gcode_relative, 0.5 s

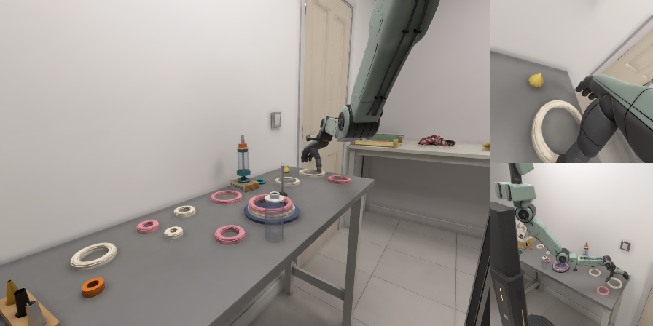R 560 -538 41, 5 -4 -100, 80 -59 7, 115, tips 19 -33 137, 27 144 136, 5 145 137, -16 145 133. Camera -10 541 329, 68 -70 -22, -72 -70 -3

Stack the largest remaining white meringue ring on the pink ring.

G91 G1 X-0.2 Y-0.6 Z-19.0
